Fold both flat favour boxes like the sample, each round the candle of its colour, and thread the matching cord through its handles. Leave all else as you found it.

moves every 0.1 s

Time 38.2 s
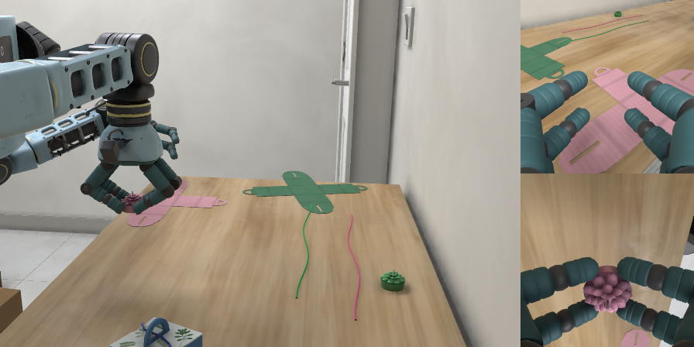C517 R456578446500600499401500511012t519487608i519515608m481514608r481485608e426530377 L449582560568521430428500430032t519524631i519476631m481476631r481524631e354587552

L506522495500497500500
L506527495500497500500
L505527496
L503523497500498500500
L502518497
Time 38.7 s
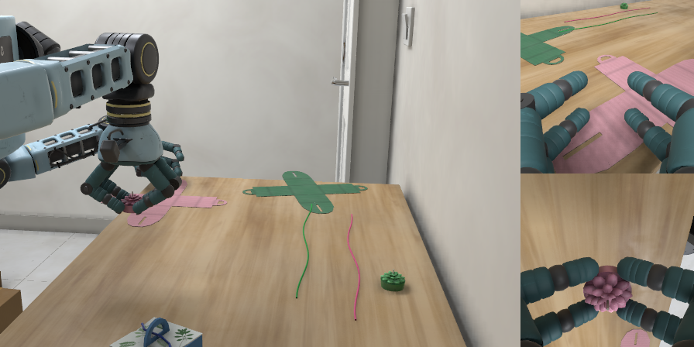C517 R456578446500600500401500511012t519487608i519515608m481514608r481485608e426530377 L452592558570520432431500428032t519524631i519476631m481476631r481524631e355588547

L501513498
L500508499501499500500
hold
hold
hold
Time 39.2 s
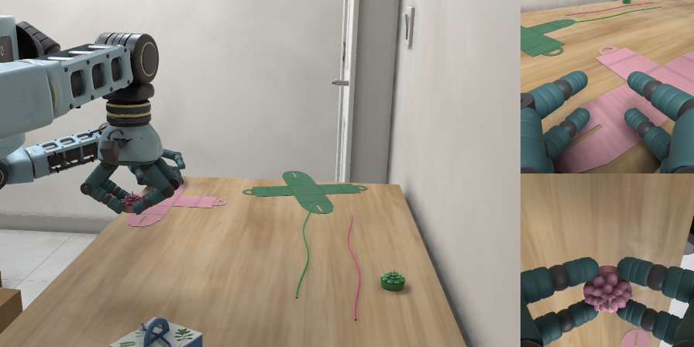C517 R456578446500600500401500511012t519487608i519515608m481514608r481485608e426530377 L453595558571521433432500427032t519524631i519476631m481476631r481524631e355589546

hold
hold
L499500500m500500501r500500501
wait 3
L499501500
L501501495m500499500
L505501488
L509501478
L512501470
